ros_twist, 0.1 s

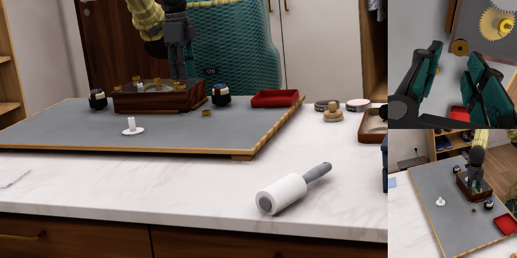R 775 70 154, 1 0 -100, -97 24 -1, 36. Camera 2530 615 540, -91 -28 -29, -25 96 -13

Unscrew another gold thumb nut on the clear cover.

twist: {linear: {x: -0.029, y: -0.043, z: -0.005}, angular: {x: 0.01, y: -0.01, z: -1.44}}
gripper: {position: 0.036}
